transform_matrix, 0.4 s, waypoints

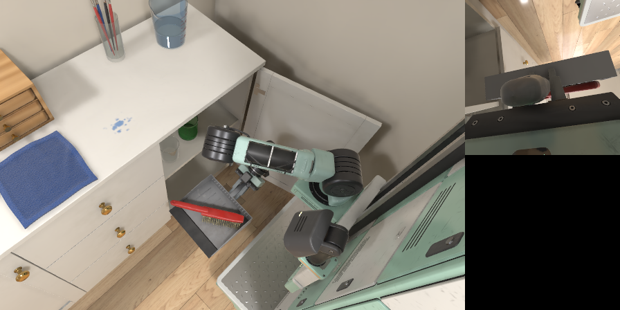R 477 35 395, 5 76 -65, -100 7 0, 22. Camera 213 517 1621, 28 -43 -86, -72 -69 11
matrix: -0.048 -0.998 0.050 0.477 -0.645 0.069 0.761 0.035 -0.763 0.004 -0.647 0.395; gripper: 0.022

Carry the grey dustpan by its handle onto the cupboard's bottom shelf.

matrix: -0.047 -0.997 0.062 0.476 -0.628 0.078 0.774 0.034 -0.777 -0.002 -0.630 0.363; gripper: 0.000
